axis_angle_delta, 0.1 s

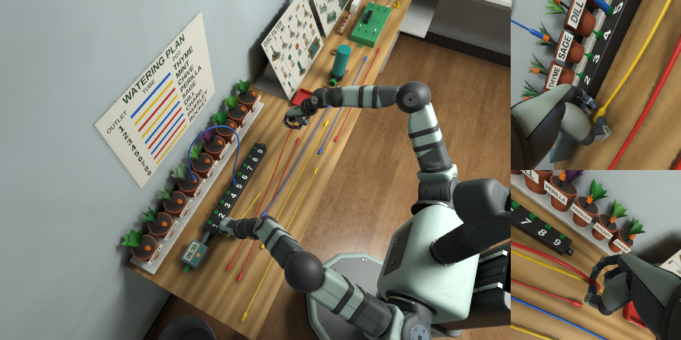R 594 -340 117, -13 19 -97, 97 -19 -16, 1, tips 13 29 90, 20 46 92, 6 38 53, -8 35 47. L 631 120 7, 5 19 -98, -99 16 -2, 9, tips 14 -23 91, 15 -54 91, 5 -37 63, -8 -34 56. Base. Camera 371 397 1151, 23 -42 -88, -89 -46 -1

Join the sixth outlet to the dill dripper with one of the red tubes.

right position: 0.1 0.0 -0.1; rotation: -0.06 0.99 0.10 0.1; gripper: 0.0; thumb: 0.3 0.9 -0.4; index: -0.3 -0.9 -0.5; middle: 0.0 0.0 0.0; ring: 0.0 0.0 0.0
left position: 0.1 0.1 -0.6; rotation: 0.24 0.94 0.24 0.5; gripper: 0.2; thumb: 0.0 -0.5 0.0; index: 0.0 0.5 0.0; middle: 0.0 0.0 0.0; ring: 0.0 0.0 0.0
base: 0.0 0.0 0.0
